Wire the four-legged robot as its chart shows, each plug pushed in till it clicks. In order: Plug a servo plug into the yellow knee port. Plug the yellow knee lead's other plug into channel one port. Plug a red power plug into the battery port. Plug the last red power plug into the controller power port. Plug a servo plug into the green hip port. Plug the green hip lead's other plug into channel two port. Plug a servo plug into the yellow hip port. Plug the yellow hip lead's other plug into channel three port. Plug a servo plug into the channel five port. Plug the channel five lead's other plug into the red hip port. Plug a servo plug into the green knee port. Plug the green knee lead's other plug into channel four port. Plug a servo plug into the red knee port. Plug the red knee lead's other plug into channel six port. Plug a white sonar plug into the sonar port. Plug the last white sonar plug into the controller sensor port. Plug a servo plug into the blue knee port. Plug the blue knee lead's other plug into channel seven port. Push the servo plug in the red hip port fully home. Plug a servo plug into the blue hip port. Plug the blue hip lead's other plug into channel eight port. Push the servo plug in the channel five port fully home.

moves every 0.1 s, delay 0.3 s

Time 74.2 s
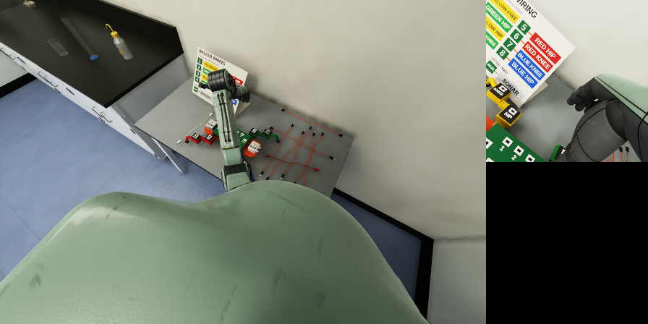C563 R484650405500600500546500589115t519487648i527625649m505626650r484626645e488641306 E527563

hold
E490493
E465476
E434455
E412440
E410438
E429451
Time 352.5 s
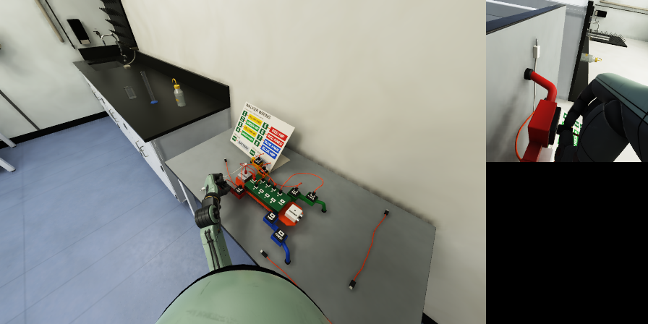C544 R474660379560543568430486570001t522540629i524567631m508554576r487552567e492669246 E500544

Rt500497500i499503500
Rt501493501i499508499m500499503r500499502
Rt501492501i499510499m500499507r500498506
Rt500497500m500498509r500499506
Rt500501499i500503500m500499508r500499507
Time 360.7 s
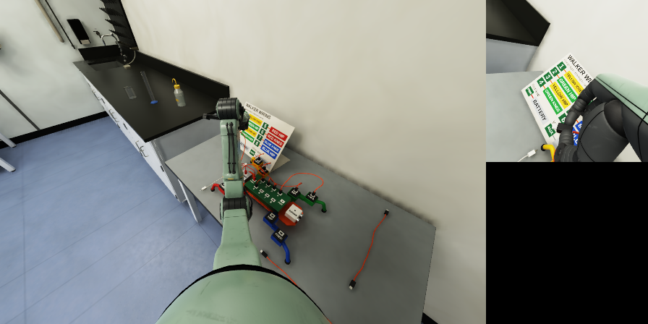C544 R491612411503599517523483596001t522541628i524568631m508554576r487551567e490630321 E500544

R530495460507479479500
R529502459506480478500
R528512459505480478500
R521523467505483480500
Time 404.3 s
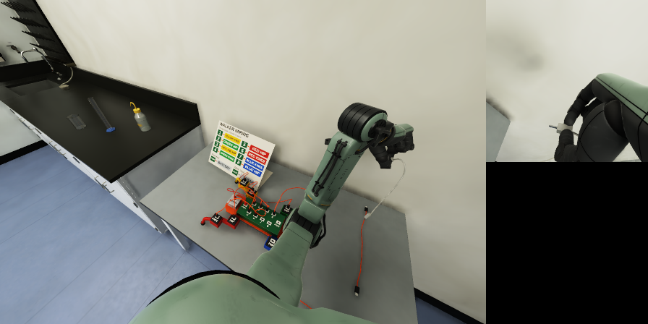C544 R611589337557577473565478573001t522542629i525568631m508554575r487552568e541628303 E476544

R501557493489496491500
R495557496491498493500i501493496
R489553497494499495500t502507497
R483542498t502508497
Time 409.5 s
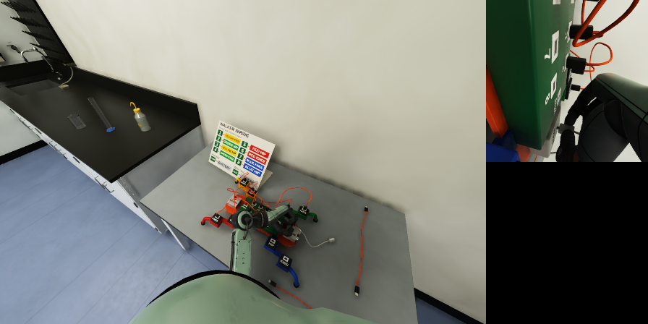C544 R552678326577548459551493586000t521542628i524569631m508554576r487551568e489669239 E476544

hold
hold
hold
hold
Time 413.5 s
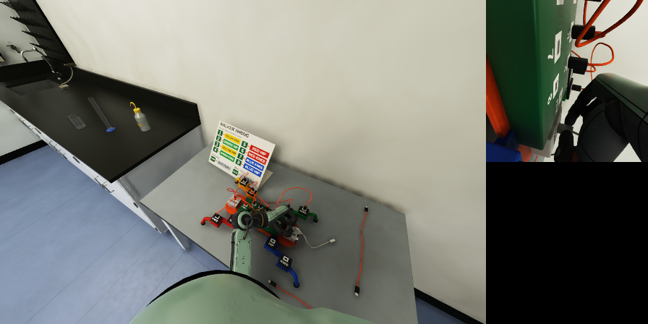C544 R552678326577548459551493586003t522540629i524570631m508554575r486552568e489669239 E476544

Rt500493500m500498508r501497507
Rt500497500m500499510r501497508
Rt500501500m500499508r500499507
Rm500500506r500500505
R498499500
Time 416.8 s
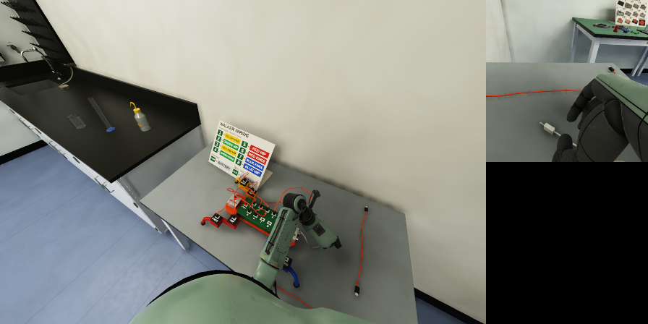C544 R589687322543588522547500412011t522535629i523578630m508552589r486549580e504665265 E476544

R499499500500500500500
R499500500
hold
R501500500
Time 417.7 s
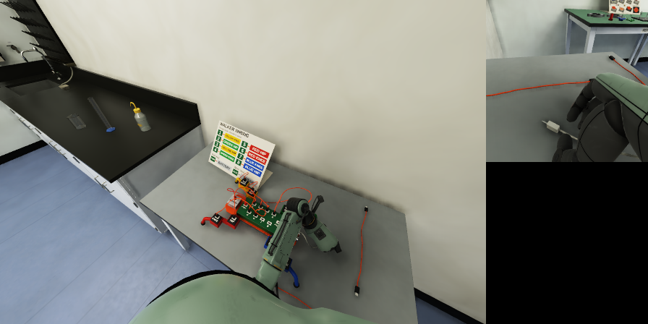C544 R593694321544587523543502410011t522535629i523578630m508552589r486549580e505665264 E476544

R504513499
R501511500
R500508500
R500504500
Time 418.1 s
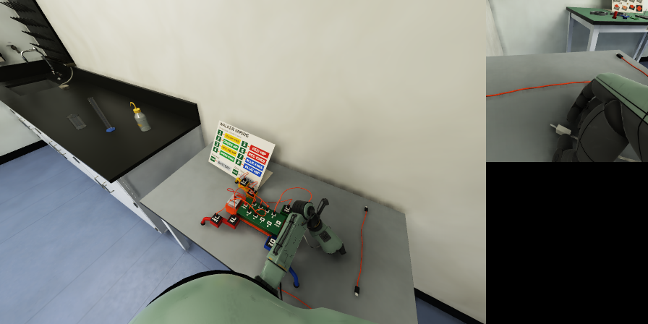C544 R599699321544587523542502410011t522535629i523578630m508552589r486549580e507665265 E476544

hold
hold
Rt500503500i500497501
Rt500504500i500496501
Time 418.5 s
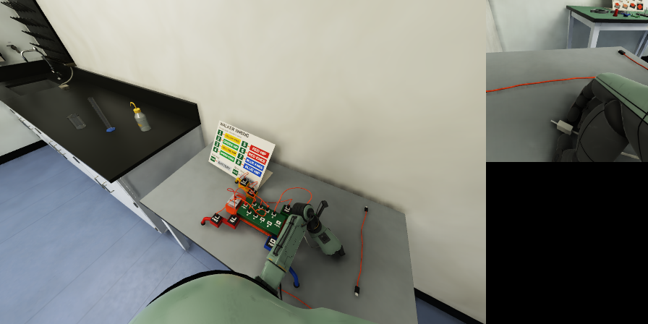C544 R600702321544587523542502409011t522535629i523578630m508552589r486549580e507665265 E476544

Rt500504500i501495500
Rt500503500i501495500
Ri501495500
Ri500495500
Rt500502500i500495500
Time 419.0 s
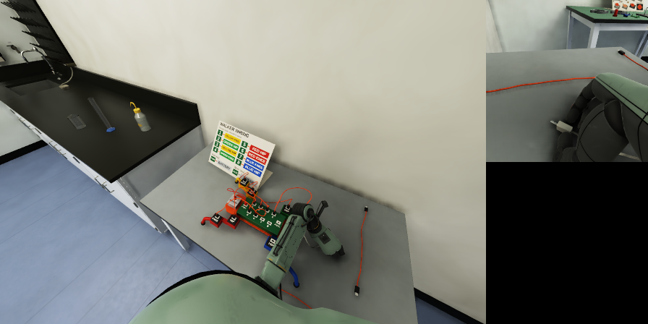C544 R600702320544587523542502409006t522538629i524575631m508552589r486549580e507665265 E476544

Rt499503500i500495500
Rt500504500i501495500
Rt500501499i500499499
Rt501504497i501496497m500500498r500500498
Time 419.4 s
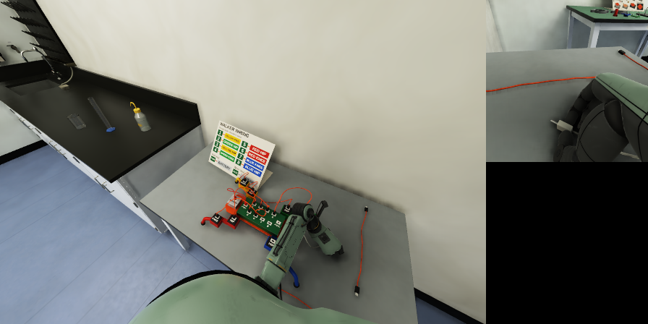C544 R600702321544587523543502410001t523540629i524569631m508552589r486549580e507665265 E476544

Rt501508496i502493495m500500496r500500496
R498496499t501510496i502491495
R496487498t501509496m500500496r500500497
R495476497499496502500t501506498i501492497m500500496r500500497
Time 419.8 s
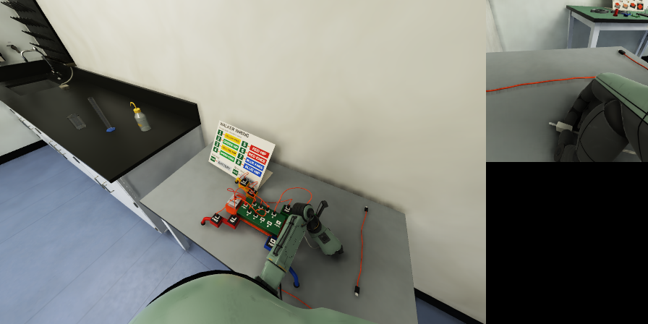C544 R600702321544587523543502410000t523541628i525567630m508552589r486549579e507665265 E476544

R494466495497489507500t501503499i500495498m500500496r500500497
R494464494495482511500t501504499m500500496r500501497
R495468495494477512500t501505498i500494496m500500496r500501497
R496471497493475512500t501508497i501492496m500500496r500501497
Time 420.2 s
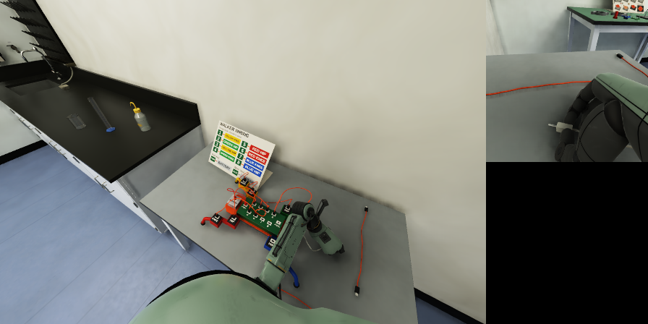C544 R598697320542587524545502411000t522543627i526567630m508552583r486549575e507665264 E476544

R497472498493473512500t502509496i502491495m500501497r500501497
R498473499494471510500t502510496i502490494r500501497
R498476499496470507500m500502499r500501498
R498477500497470504500r500501499
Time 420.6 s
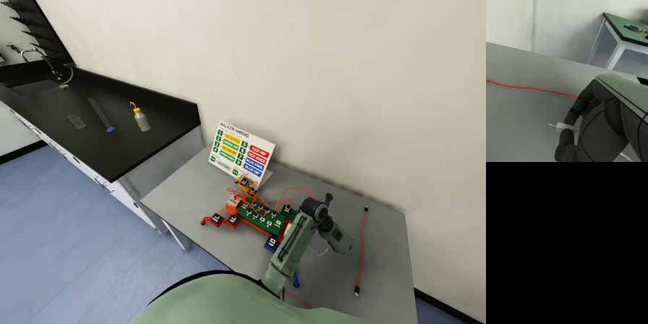C544 R594683318518595526571506429000t522542628i525566630m508552578r486550571e509665263 E476544

R498478501497469502500
R497480503497469501500
R496481505498469499500
R494482506498469498500
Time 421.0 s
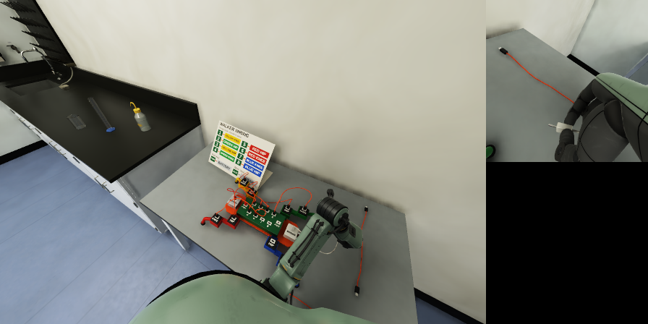C544 R593672317496598521594511467000t522542628i525567631m508554576r486551568e514664263 E476544

R492483507498469497500
R491484508499469496500
R490485509500470495500
R487487511500470495500
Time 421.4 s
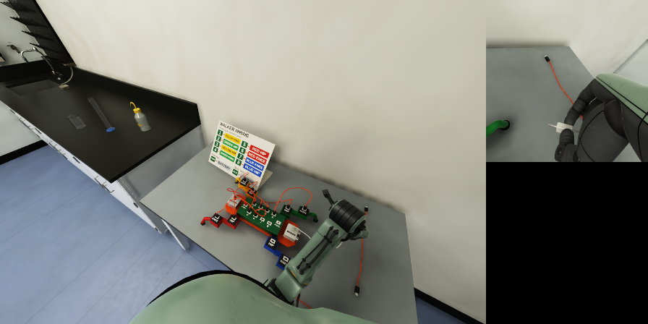C544 R590663319489599513599510514000t522542628i525567631m508554576r486552568e518662263 E476544

R485488512500469494500
R484489512500470493500
R482491512500470492500
R480492513501470492500
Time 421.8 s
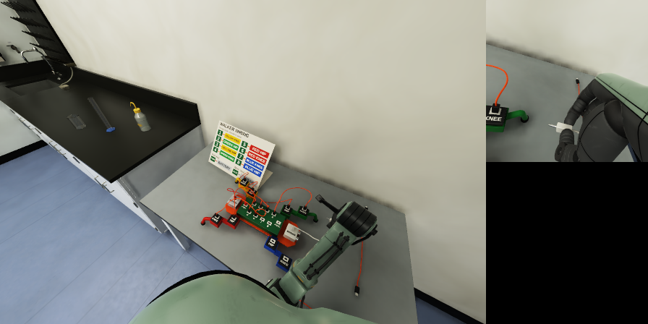C544 R586657323492599506582503557000t522542628i525567631m508554576r486552568e521661263 E476544

R478493514501471491500
R477495514501471490500
R475496513502472488500
R473496512504473486500
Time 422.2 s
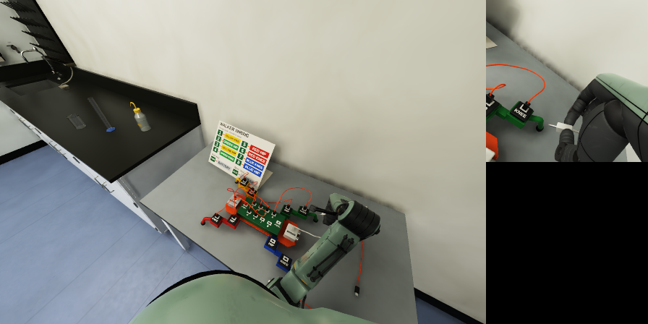C544 R578652328502600504547495588000t522542628i525567631m508554576r486552568e522661264 E476544

R471496510506474484500
R470497508508476483500
R469498507510478482500
R468500506511479480500
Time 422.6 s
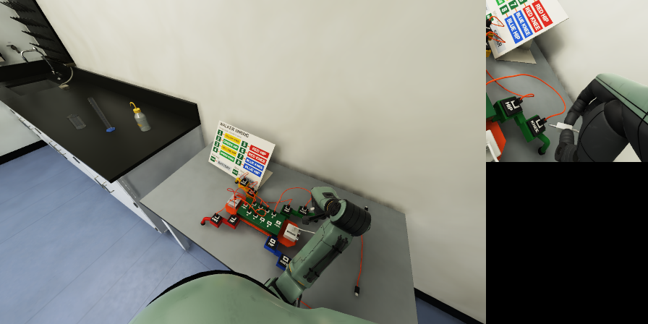C544 R568650335519597511504488599000t522542628i525567631m508554576r486552568e518662263 E476544

R466504504511480479500
R467508500511482479500
R471513496510485480500
R475518493510487481500
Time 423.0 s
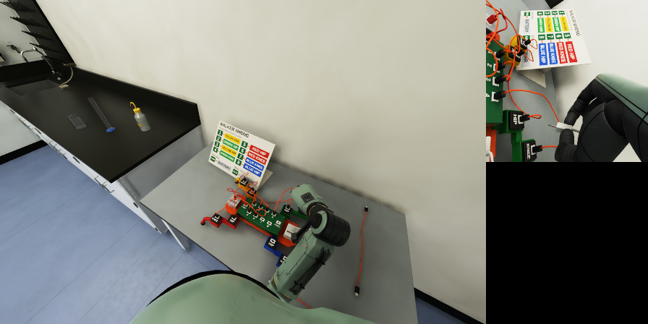C544 R555648339539586534464480591000t522542628i525567631m508554576r486552568e506667255 E476544

R479525493510488482500
R482531493509490484500
R488534494506494489500
R495533496t502508497i502491494
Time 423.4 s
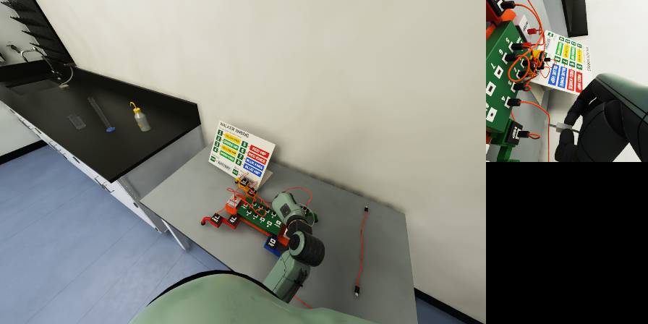C544 R543652339552564556438483577000t522542628i525566631m508554576r486552568e487669237 E476544

R499523499t502507497i502492495
R500510500t502503499i501495497m500500499r500500499
Rt501504499
R500500500t501503499
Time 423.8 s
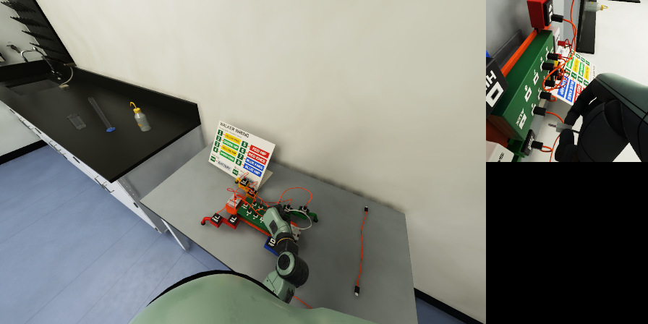C544 R538666337556550567429488569000t522542628i525566631m508554576r486552568e473667224 E476544

R500500500t501504499
Rm500500501
R500502500499500498500
R500505500497499496500
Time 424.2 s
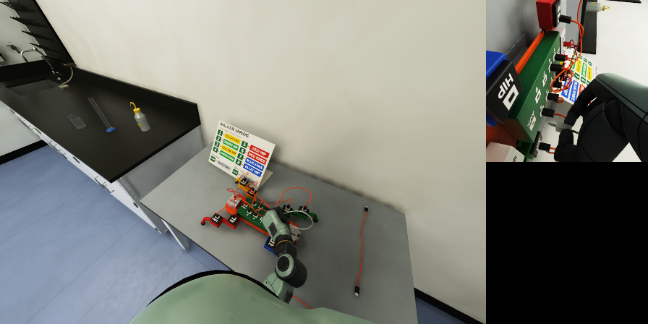C544 R538668337555550567428487569000t523542628i525566630m508554575r486551567e472666223 E476544

R500507500495498494500
R500508500495498494500
R500507500497498496500
R500507500
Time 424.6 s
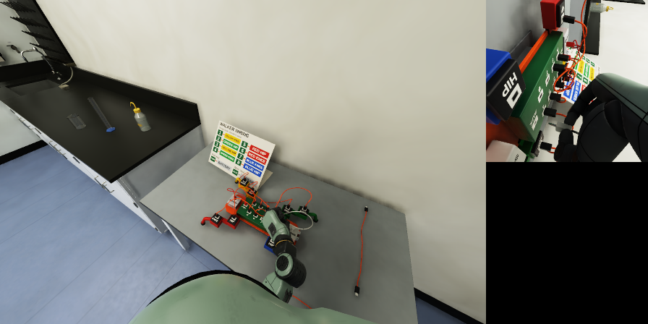C544 R538669337556549566428491569000t523542628i525566630m508554576r486551567e472666223 E476544

R500506500
R500504500
R500503500
R500503499
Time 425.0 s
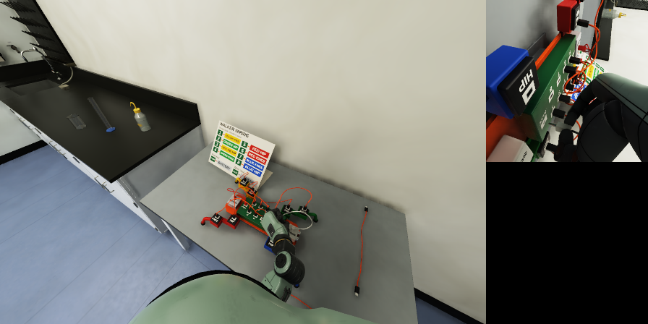C544 R538673337558549565426499567000t523542628i525566630m508554576r486551567e472667222 E476544

R499503499
R499503500
R500502500
hold
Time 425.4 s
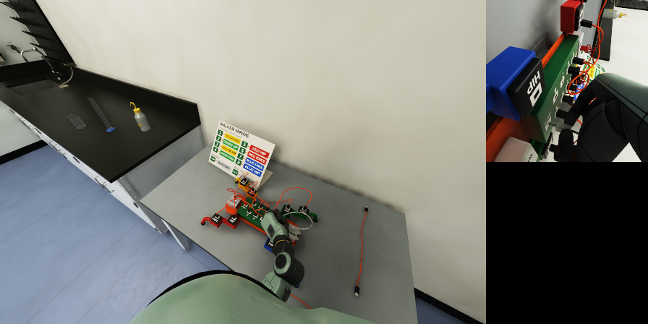C544 R538674337558549565426499567000t523542628i525566630m508554576r486551567e472666222 E476544

R500501500
hold
hold
R500502500t501505498r500500501
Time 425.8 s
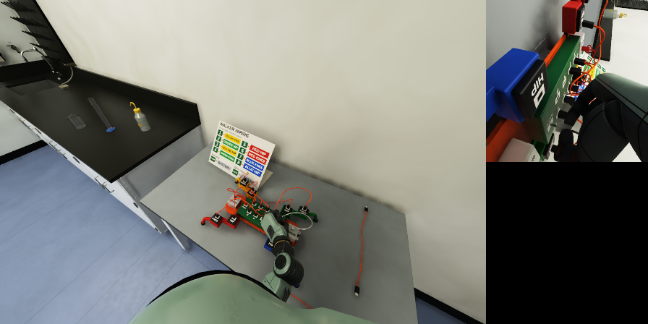C544 R538675337558549565426499567000t523542628i525566630m508554576r486551567e472666222 E476544

R501504500i501494496
R501505501t501507498i502492496
R500505501t501508497i502491495
R500506500t501510496i502490494
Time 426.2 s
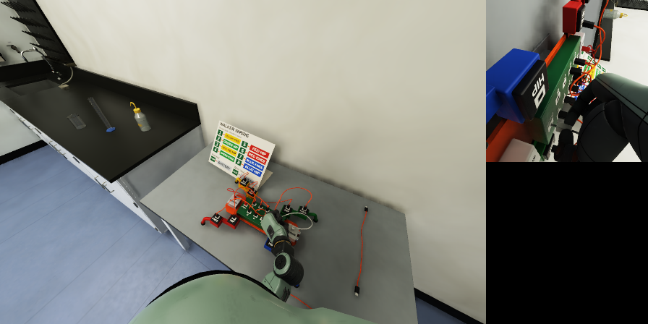C544 R538675337558549565426499567000t523542628i525566630m508554576r486552567e472666222 E476544

R500507500t502511495i502488493
R500508500t502512495i502487493
R501508501t503514494i503486492
R501506500
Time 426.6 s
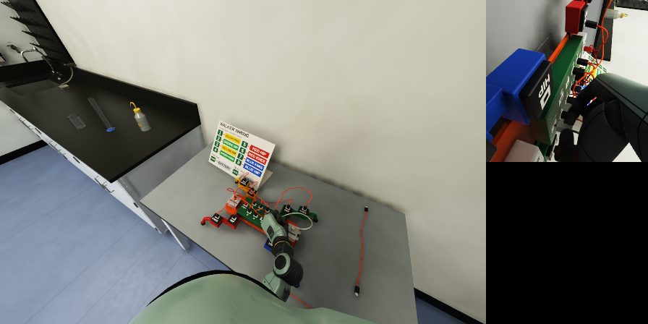C544 R538677337558549565426499567000t522542628i525566630m508554576r486552568e472666222 E476544

hold
hold
R501502500
R500498500
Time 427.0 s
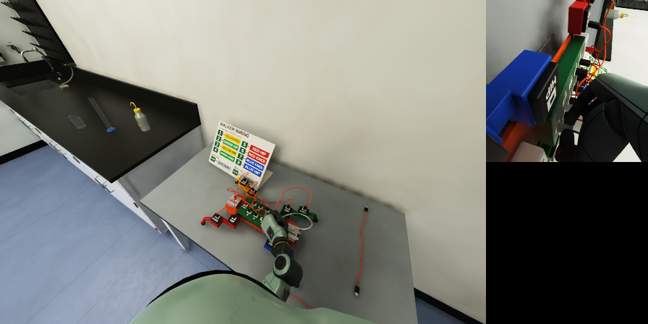C544 R538678338558549565426499567000t522542628i525567630m508554576r486552568e472666222 E476544

hold
R501498500t503512494i503487492
R500499500t502508497i502491495m500500499r500501499
Rt502506498i502492496
R500499500t501506498i501494497
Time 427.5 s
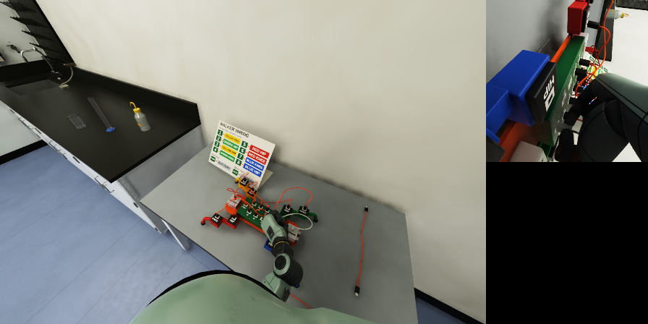C544 R538678337558550565426499567000t523542629i525566631m508554576r486552568e471666221 E476544

Rt500502499i500498499m500500501r500499501
Rt499500500i499500500m500500501r500499501
Rt500499500i500501500
Rt500499500
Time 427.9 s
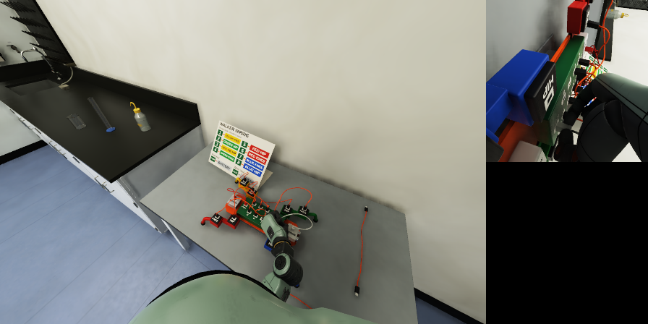C544 R538678337558549565426499567000t523542629i525566631m508554575r486552567e471666221 E476544

Ri500501499
Rt500497499i499503499
Rt500492501i499509499m500499504r500499503
Rt500494500i499508500m500498508r500498507
Rt499498500i499504500m500498509r500497508
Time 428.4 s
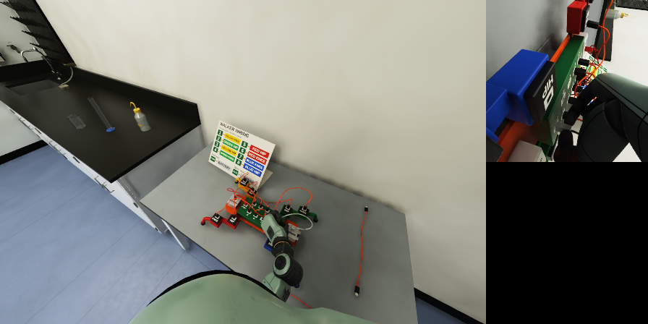C544 R538678337558549565426499567002t523540629i525568631m508554576r486551568e471666221 E476544

Rt500502499m500499508r500498507
Rm500500505r500499505
R499499499t500501500m499501503
R494494493m499501502r500500502
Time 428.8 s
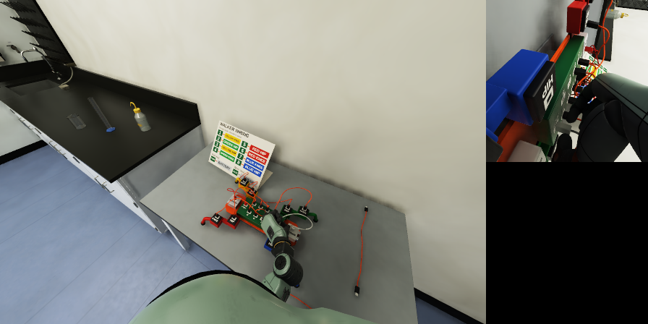C544 R538678337558549565426499567010t523535629i523576630m508552585r486549575e471666221 E476544

R489487487
R491476489499503503500m500500501
R499467496497506507500
R514466504496509511500
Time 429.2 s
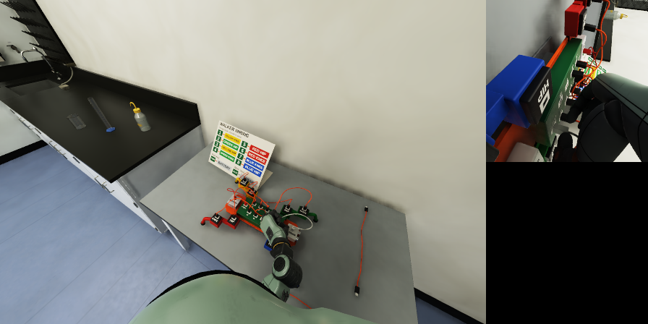C544 R536676335558549565426499567009t523536629i524576630m508553589r486548579e470666220 E476544

R528470508495512515500
R536476510494515517500
R542483511494518519500
R546488511495520520500
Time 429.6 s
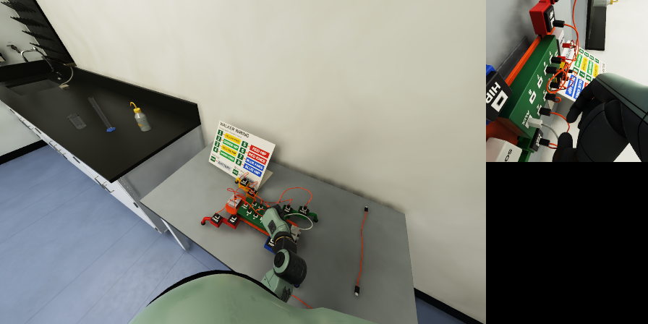C544 R538663334557559557434493575008t523536629i524576630m508553589r486548580e474667224 E476544

R546492510496522521500
R545495510496523520500
R543497509497524519500
R541499509498524518500
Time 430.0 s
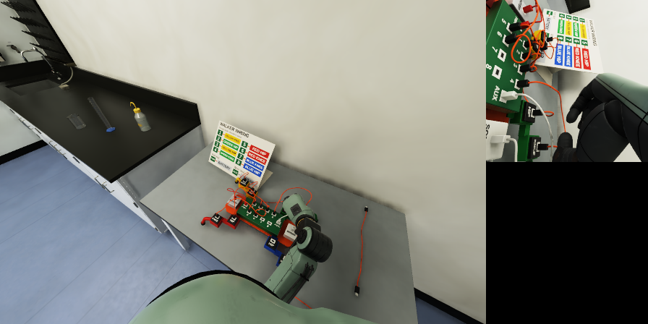C544 R557657337549579536461483590008t523536629i524576630m508552589r486548580e494669244 E476544

R541500508499525517500
R540500508500526516500
R539500508501526515500
R539500508501526514500
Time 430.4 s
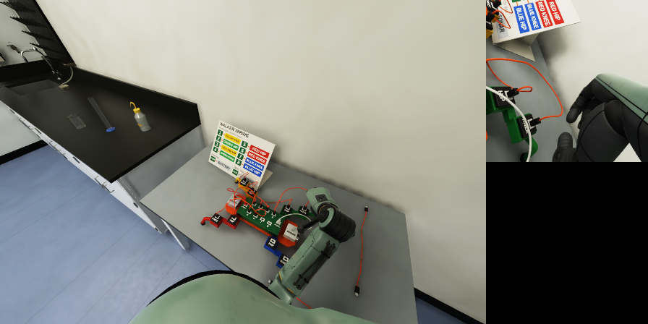C544 R575656340533593517501481598008t523536629i524576630m508552589r486548580e511666258 E476544

R538500507502527513500
R538501507503528512500
R538501507504528511500
R538501508505528510500
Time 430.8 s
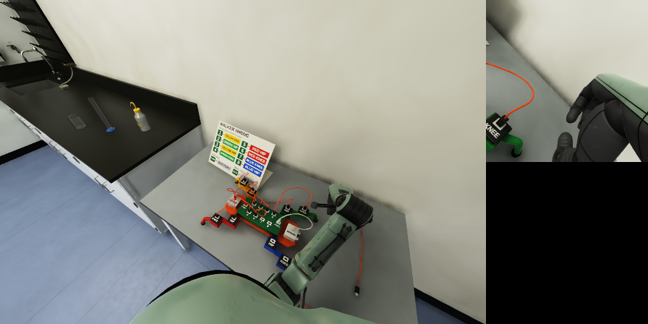C544 R592657343514599509544486589008t523536629i524576630m508552589r486548580e523660267 E476544

R539501508506529508500
R539501507507529507500
R539501507507529506500
R540503508508529505500
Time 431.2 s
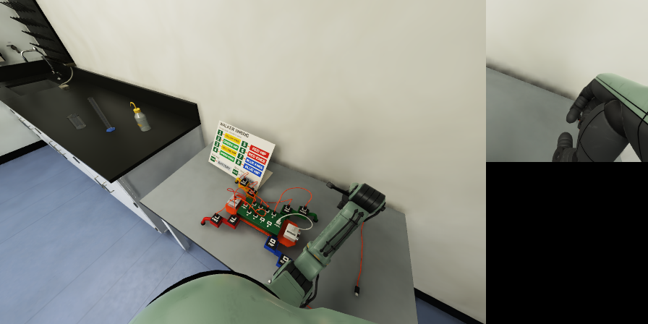C544 R609657346500599512579492561008t523536629i524576630m508552589r486548580e532654273 E476544

R541506509509529503500
R542511509509529502500
R541518509510528501500
R539525509511528500500
